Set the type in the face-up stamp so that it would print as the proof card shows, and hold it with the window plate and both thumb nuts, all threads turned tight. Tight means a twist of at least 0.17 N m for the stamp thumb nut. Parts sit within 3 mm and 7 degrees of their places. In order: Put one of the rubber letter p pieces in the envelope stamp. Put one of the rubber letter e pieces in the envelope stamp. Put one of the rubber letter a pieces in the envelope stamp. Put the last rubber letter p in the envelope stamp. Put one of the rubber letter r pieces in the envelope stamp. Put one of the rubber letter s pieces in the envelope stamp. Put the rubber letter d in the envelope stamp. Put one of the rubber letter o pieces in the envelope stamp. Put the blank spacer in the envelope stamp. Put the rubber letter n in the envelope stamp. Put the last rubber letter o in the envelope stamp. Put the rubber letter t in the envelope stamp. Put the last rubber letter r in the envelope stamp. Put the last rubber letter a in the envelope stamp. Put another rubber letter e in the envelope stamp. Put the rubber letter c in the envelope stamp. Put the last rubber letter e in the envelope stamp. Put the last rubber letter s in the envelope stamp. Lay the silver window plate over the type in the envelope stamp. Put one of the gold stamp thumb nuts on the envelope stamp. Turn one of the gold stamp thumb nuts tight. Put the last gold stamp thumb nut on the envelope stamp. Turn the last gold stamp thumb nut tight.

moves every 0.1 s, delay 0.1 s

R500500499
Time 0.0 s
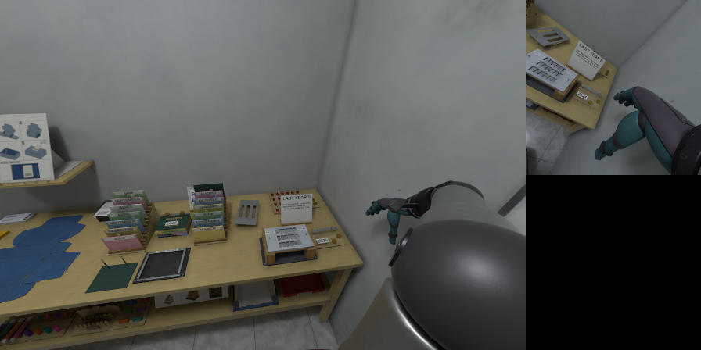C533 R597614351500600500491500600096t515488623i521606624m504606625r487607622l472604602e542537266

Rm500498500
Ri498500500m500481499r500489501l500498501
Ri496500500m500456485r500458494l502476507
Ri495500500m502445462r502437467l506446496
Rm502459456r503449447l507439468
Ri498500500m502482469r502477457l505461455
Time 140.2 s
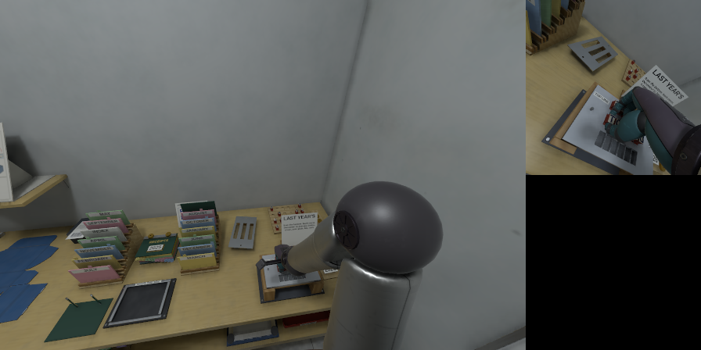C533 R517671347500600497484503599005t515534624i515562625m506545563r490543556l478542551e536540284

Rt501505498i501494498
Rt500502500i500498500
Rt500499500i500501500
Rt500497500i500503500
Rt500496500i500504500
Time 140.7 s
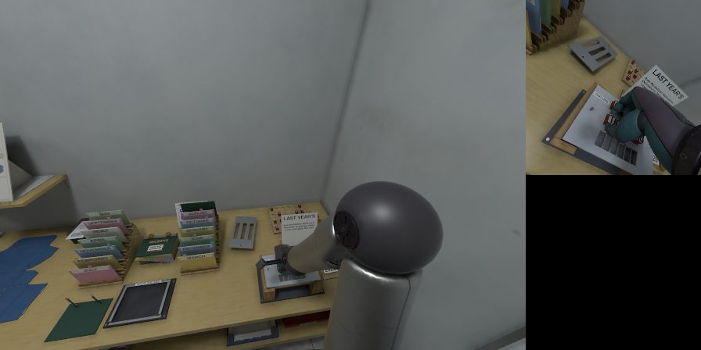C533 R517671347500600497484503599008t515532624i515564625m506545563r490543556l478542551e536540284

hold
hold
Ri500504500
R501498500
R501488500
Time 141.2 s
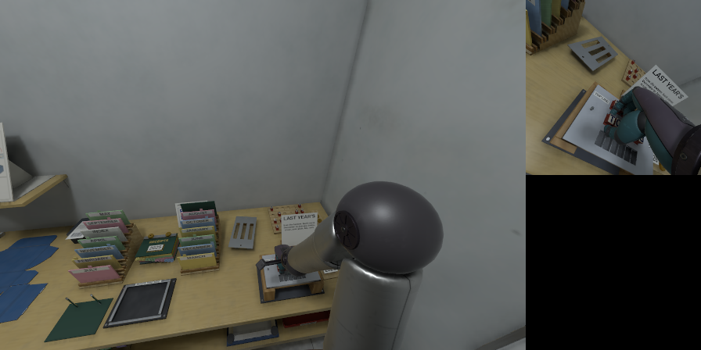C533 R517671347500600497484503599011t515529624i516565625m506545563r490543556l478542551e536540284

R501477501i499505501
R503471505500502500500t500499500i499502501m500500501r500499501l500500501
R506471510500504500500i500499500m500499505r500499502l500499501
R508474514499506500500t500498500i500497500m500498507r500498506l501498505
R510475518499507499500t500501500m500499510r500498509l501498508
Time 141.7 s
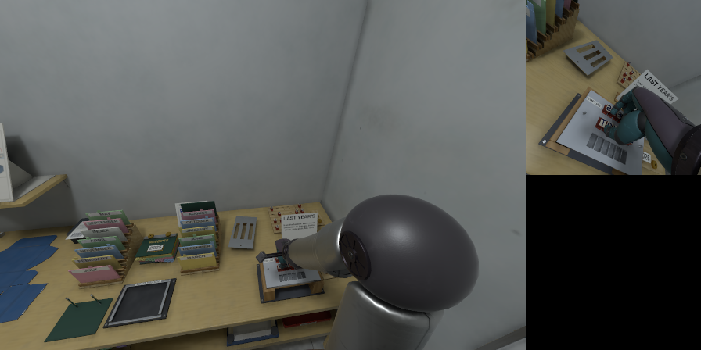C533 R518662350500600497487503599013t515528624i515568626m506543567r490542558l478541553e533538274

R515472528499511499500t501505499i501494499m500500507l501499506e476501490
R522467540500515498500t500501500i500497500l500499504
R528464550499519497500l500500501
R532464556499521497500
R533467559499523497500
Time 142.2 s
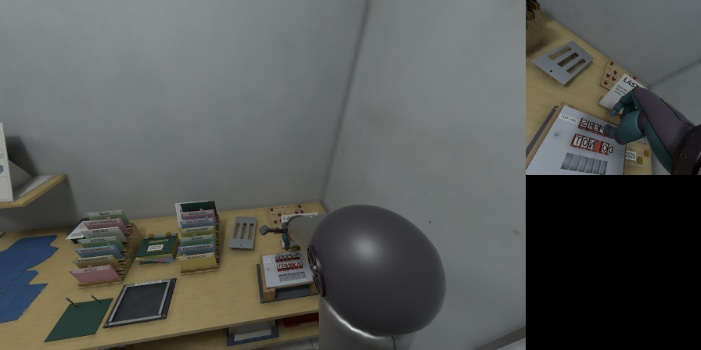C533 R526651364502600495506505600010t515529624i515565626m507543574r490540566l479539559e523539273

R533471560499523497500
R532478562499524497500
R531485562499524497500
R529494563499524497500
R529501562499524497500
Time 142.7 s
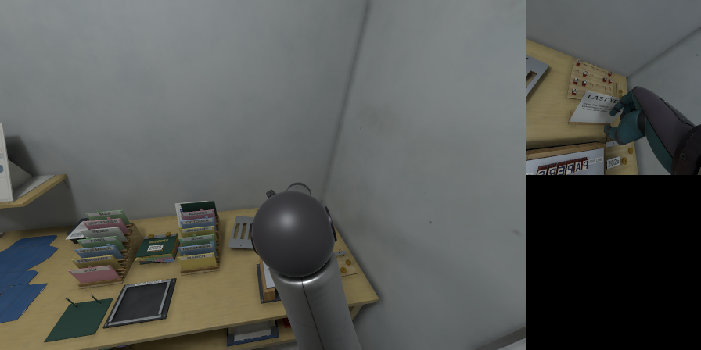C533 R537642388503600492537506593010t515529624i515565626m507543574r490540566l479539559e508548290

R528508562499524497500
R527514561499524497500
R527518558499524497500
R526522554499524497500
R525524548500524497500
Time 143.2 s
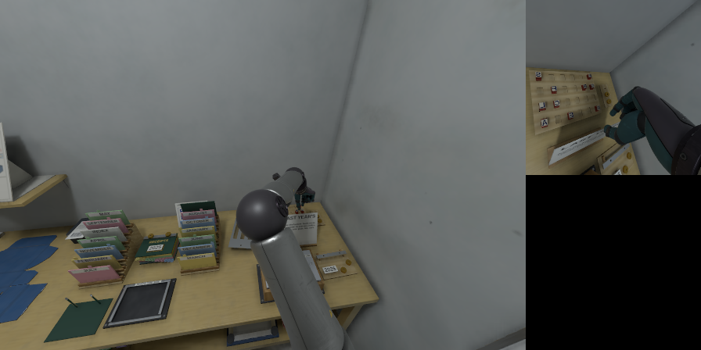C533 R547647412504599489565506576010t515529624i515565626m507543574r490540566l479539559e501568314

R524527542500524497500
R523529533499524497500
R523532524499525497500
R522535513499525497500
R521537503499524497500
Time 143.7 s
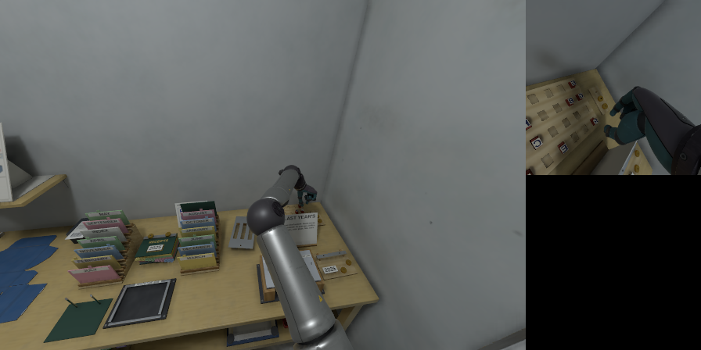C533 R555659424504599486586504551010t515529624i515565626m507543574r490540566l479539559e504590332

R520539495499524497500
R518542490499524497500
R517545488499521497500
R514547489499517498500
R510543492499512499500
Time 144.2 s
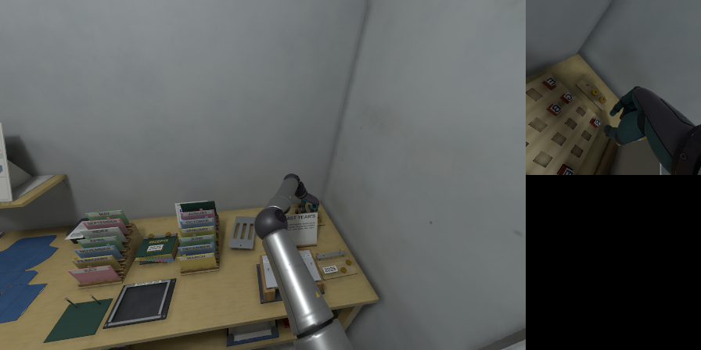C533 R562675422504599483597500523010t515529624i515565626m507543574r490540566l479539559e508604338

R506536495
R503524497
hold
hold
R500501499
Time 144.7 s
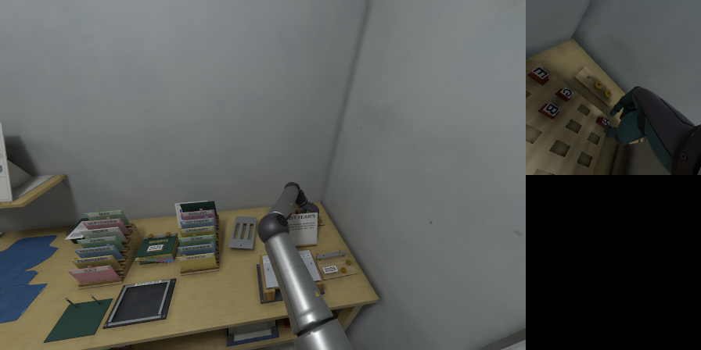C533 R563685421503598483598500517010t515529624i515565626m507543574r490540566l479539559e509610340

hold
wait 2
R500501499
R499503499
R499506499
R499508499
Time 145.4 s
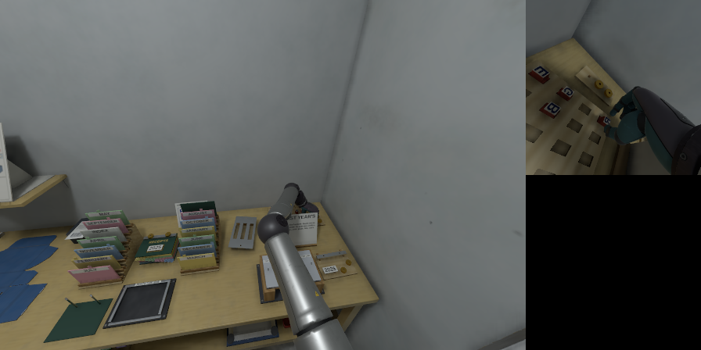C533 R563686421503598483598500518010t515529624i515565626m507543574r490540566l479539559e509611340

R500509499
R501509499t500505500i500494500
R501507499
Rt500505500
R500502499t501503499i501495498
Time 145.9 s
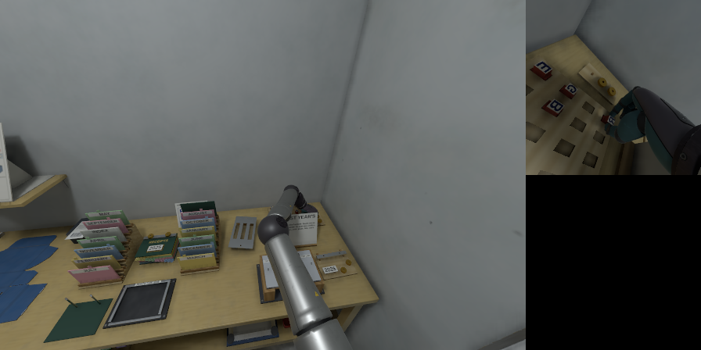C533 R563689421503598483598500518004t515533624i515560626m507543574r490540566l479539559e509613341

Rt501506498i502491497m500500498r500500498l500500499
Rt501508497i502489496m500500497r500500497l501500497
Rt501510497i502489496m500500497
R500500499t501512496i502486495m500500497r500500497l501500497
Rm500500497r500500497
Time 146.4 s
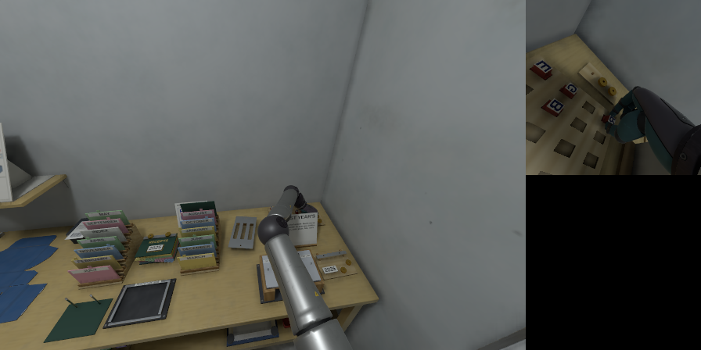C533 R563689421503598483598500518002t515534624i516558625m507544570r490540562l479539556e509613341

R500498499t501512496m500500497l500500498e499503500
R500487499m500500497r500500497l500500498e497498498
R500474499e497490497
R498459501m500500497r500501497l500501498
R495449504
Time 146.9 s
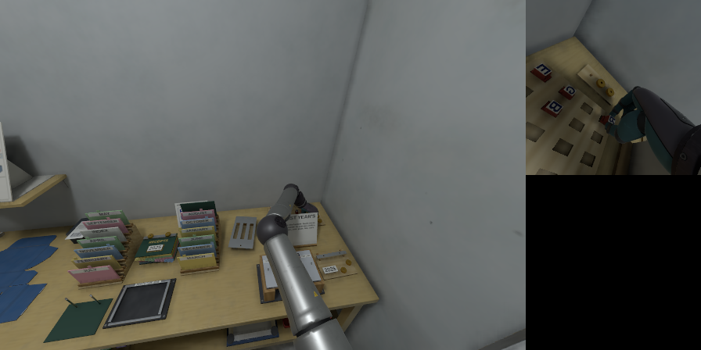C533 R562684421503598483598500518002t515534624i516558625m507544566r491540558l479540553e508610340

R488442508m500500497l500501498
R481437511m500501498r499501499
R476434505500501500500
R473434495
R472437480m500501499r500501499l500501499
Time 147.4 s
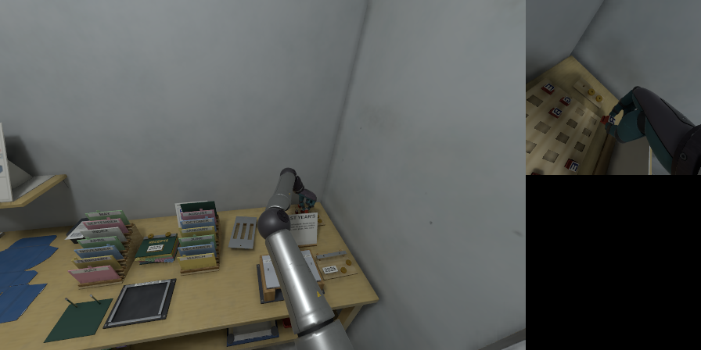C533 R555660423503598483599500517002t515534624i516558625m507545563r490542557l479541551e509601338

R473442466500501500500
R474450453
R476459444499501500500e457457455
R479471437499501500500e456461449
R481483432
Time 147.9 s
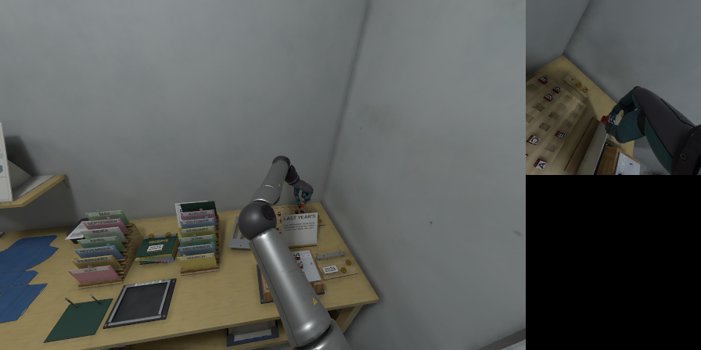C533 R546642407503598483599500516003t515534624i516558625m507546563r490542556l478542551e494584323

R484495428
R486505427
R488514427
R490520428
R491525429
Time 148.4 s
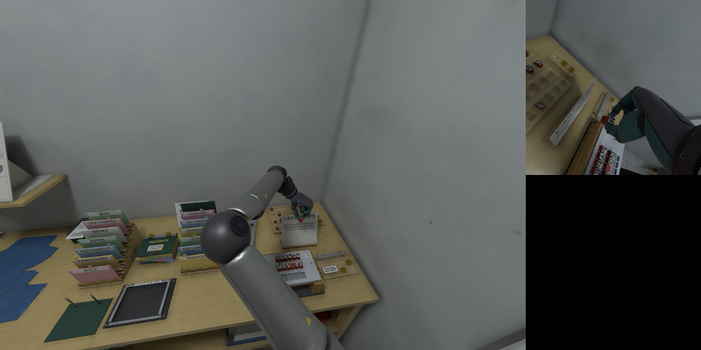C533 R540643380503598483599500516003t515534624i516558625m507546563r490542556l478542551e482572301

R492527430e479489450
R493529430e481492452
R493530431500501500500e483494452
R493530432e486495454
R494531436e487498457
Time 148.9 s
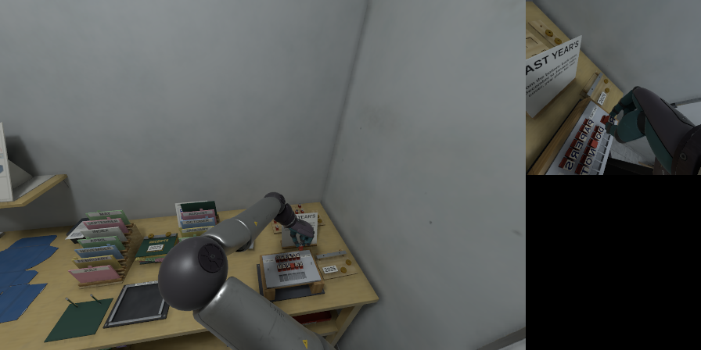C533 R537654354502598483599500515003t515534624i516558625m507546563r490542556l478542551e475568282

R495530450
R498529467
R499521483
hold
hold
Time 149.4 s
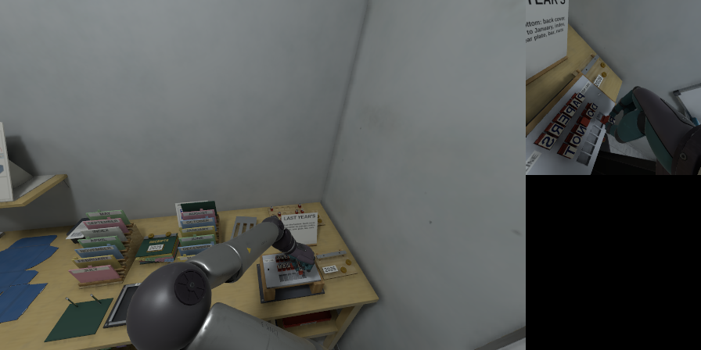C533 R536664341503598483599500515003t515534624i516558625m507546563r490542556l478542551e472569274

hold
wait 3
R502504499
R502509499
R502512499
R501512499
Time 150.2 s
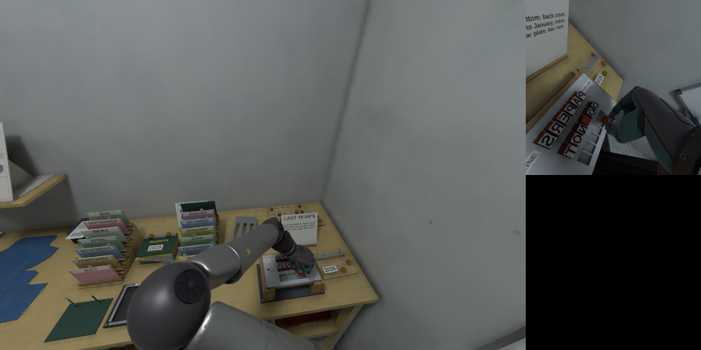C533 R536666341502598483599500515003t515534624i516558625m507546563r490542556l478542551e471571276

R501510499
R501508500
R501507500
R500506500
R500505499
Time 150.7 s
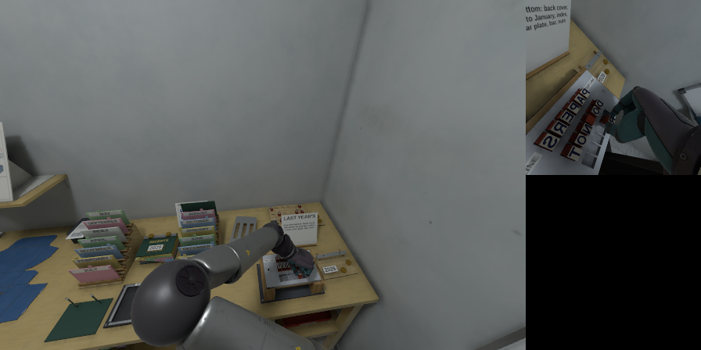C533 R536670341502598483599500515003t515534624i516558625m507546563r490542556l478542551e470572277

R501504499
R501503499
hold
hold
hold
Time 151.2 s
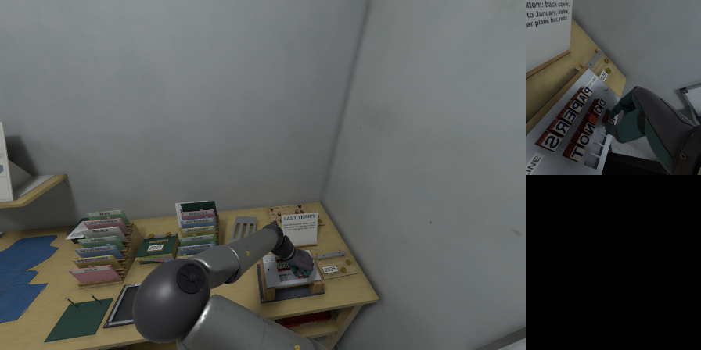C533 R536671341502598483599500515004t515533624i516559625m507546563r490542556l478542551e470573278

Rt501506498i501493498
Rt501500500i500499500
Rt500498500i500502500
Rt500496500i500504500
Rt500497500
hold
Ri499502500m500498504r500500503l500499504
Ri499502500m500497505r500499504l500499503
R501493499m500499505r500498508l501498506
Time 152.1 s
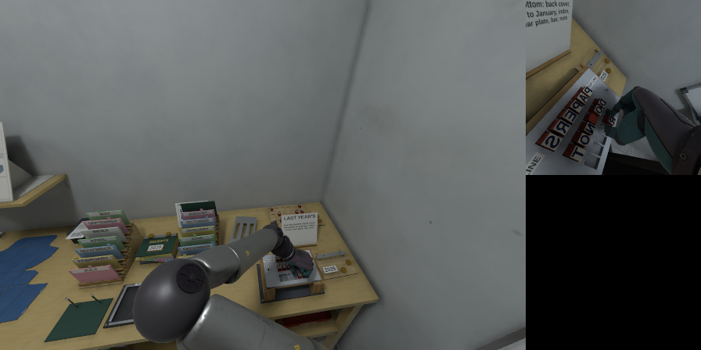C533 R536671341502598483599500515009t515530624i515563625m507544565r490542558l478541553e470573278

R501482499t500499501m500500503l500500503
R501468505m500500502l500500503
R500457516m499500502r500500502l500500502
R499452529m499500502r500500502
R498451541m500500502
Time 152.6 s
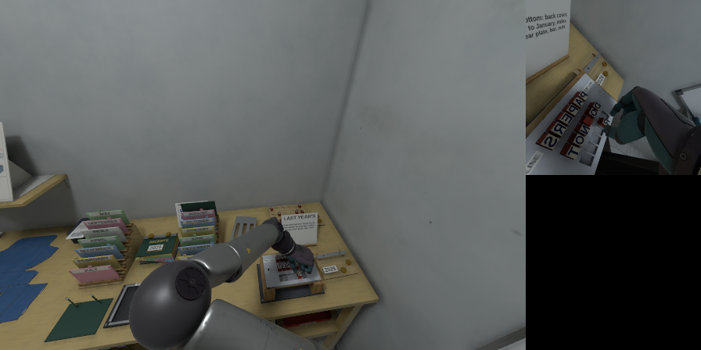C533 R536662343502598483599500515010t515529625i515565625m506543569r490540565l478540558e473569276

R498451549m500500502l500500501
R497452554m500500502
R497454557m500500502
R496457559m500500502l501499501
R494463562m500500502
